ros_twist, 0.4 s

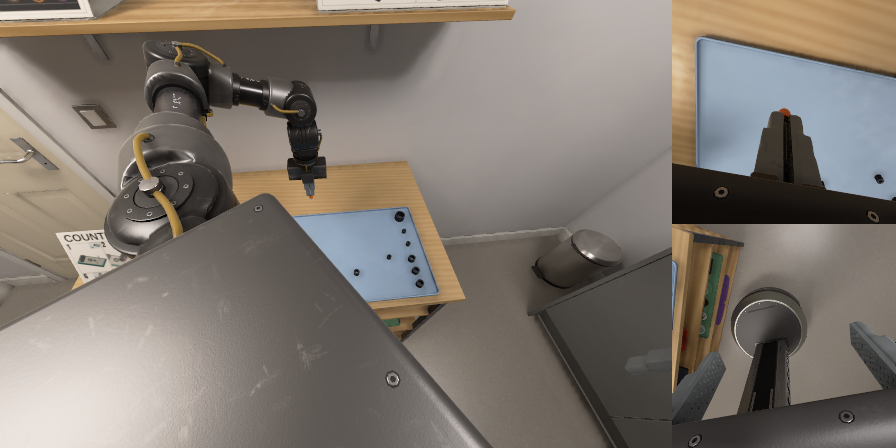R 408 -206 412, 0 0 -100, 0 -100 0, 110. L 374 543 177, 0 -1 -100, 83 -56 0, 4. Base. Head 52 54. Camera 96 58 753, 37 46 -81, 78 -62 0

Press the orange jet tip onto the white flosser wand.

right_twist: {linear: {x: 0.000, y: 0.000, z: 0.000}, angular: {x: 0.00, y: 0.00, z: 0.00}}
right_gripper: {position: 0.110}
left_twist: {linear: {x: -0.123, y: 0.192, z: 0.013}, angular: {x: 0.01, y: -0.02, z: 0.02}}
left_gripper: {position: 0.000}
cmd_vel: {linear: {x: 0.000, y: 0.000}, angular: {z: 0.000}}
head: {pan: 0.00, tilt: 0.00}
